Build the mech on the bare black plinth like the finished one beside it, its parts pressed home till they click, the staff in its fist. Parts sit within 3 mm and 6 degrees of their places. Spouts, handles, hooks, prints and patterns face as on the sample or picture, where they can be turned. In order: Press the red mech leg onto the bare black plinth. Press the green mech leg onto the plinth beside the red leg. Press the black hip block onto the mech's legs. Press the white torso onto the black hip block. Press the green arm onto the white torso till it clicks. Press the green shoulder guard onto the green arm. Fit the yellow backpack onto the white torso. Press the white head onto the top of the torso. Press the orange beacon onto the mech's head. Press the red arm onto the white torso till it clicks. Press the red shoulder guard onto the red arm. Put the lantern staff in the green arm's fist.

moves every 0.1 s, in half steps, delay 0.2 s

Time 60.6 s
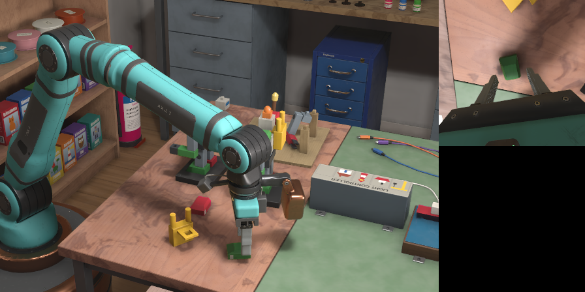C528 R513730559500600500492500600061

R497508503
hold
R499498501
R499498501500500500460
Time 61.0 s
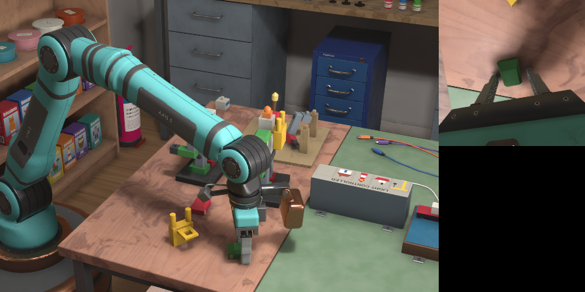C528 R513733559500600500492500600061

R499496501500500500460
R499496501500500500460
hold
hold
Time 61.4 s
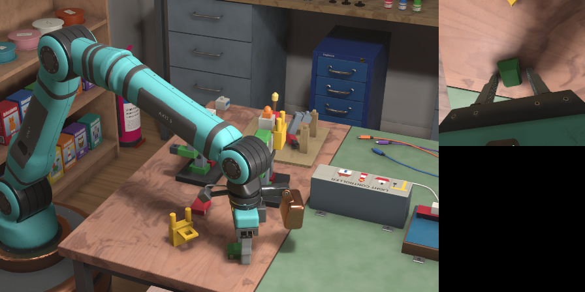C528 R513733559500600500492500600061

R499496501500500500460
R499496501500500500463
hold
hold
hold
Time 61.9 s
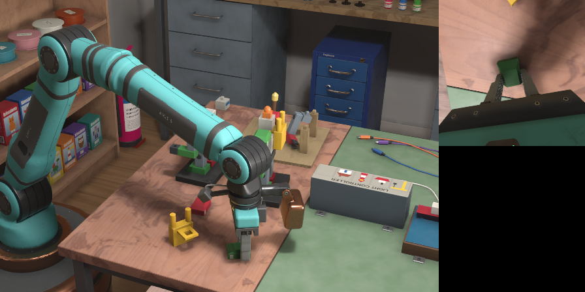C528 R513733559500600500492500600036

R499486501
R497474503
R495450506500498500500
R494428513500492500500
R488406529500482500500
R482394548500470500500
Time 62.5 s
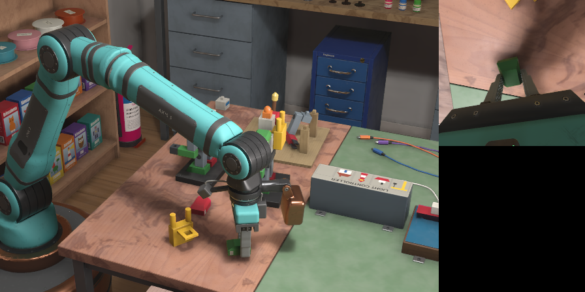C528 R513728560500600500492500600036

R473390570500460500500
R467394588500454500500
R463406603500452500500
R459418613500450500500
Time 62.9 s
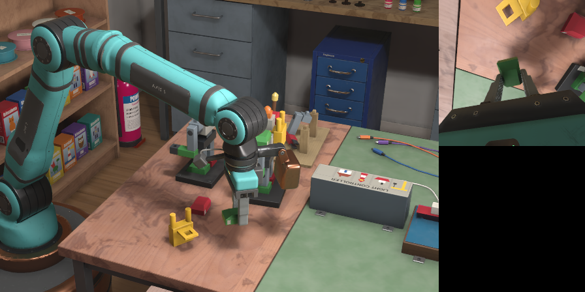C528 R509707571500600500468500595036

R456428616500452500500
R454436622500452500500
R454442625501452501500
R454446628501450501500
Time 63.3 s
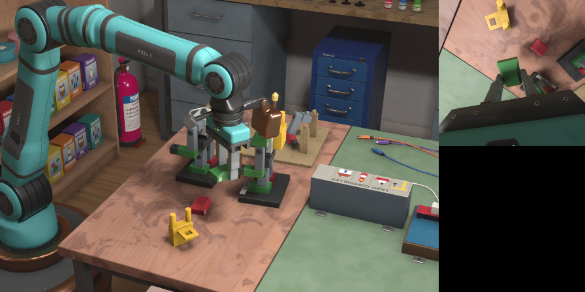C528 R501693592500600499440501580036

R453452629501450501500
R453456629501452499500
R454464625501456499500
R458472615501464501500
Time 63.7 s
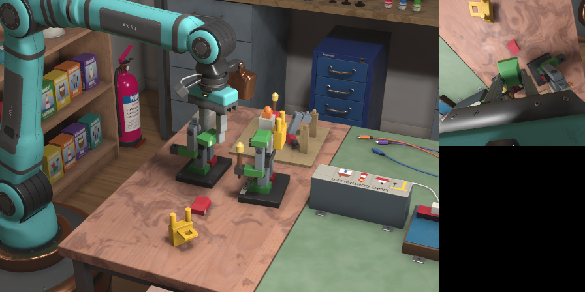C528 R494686613500600499420500560036

R465490594501476501500
R473506573501486501500
R484518545
R491522522
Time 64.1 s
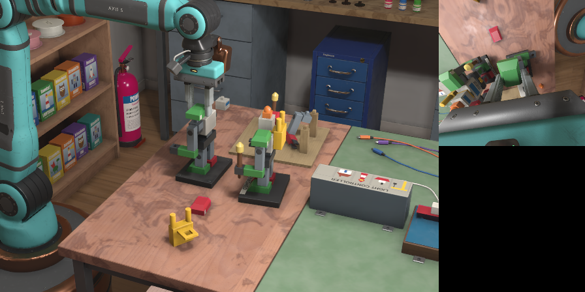C528 R487682632500600500409500542036

R496518507
R499512501
R499504501
R497502500
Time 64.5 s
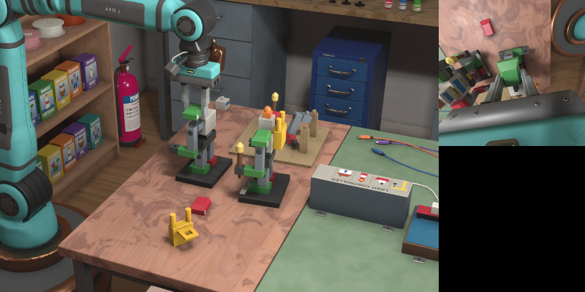C528 R486686636500600500409500540036

hold
hold
hold
R499500501
